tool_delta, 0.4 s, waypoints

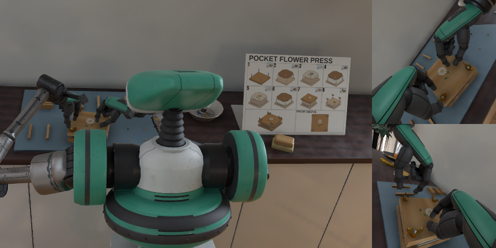R -159 1113 1454, -50 87 1, -71 -42 56, 0, tips 15 37 124, 16 58 125, 6 44 75, -10 40 66, -22 39 59. L -250 1088 1410, -1 100 0, -31 -1 -95, 15, tips 15 -26 125, 15 -68 126, 6 -44 74, -10 -40 66, -21 -39 60. Base. Camera 1184, 7 60 80, 99 -12 0

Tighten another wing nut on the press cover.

R496497510501500500517t495482503i500500500m500500500r500500500l500500500 L499498503500500533499t500500500i500500500m500500499r500500499l500500500
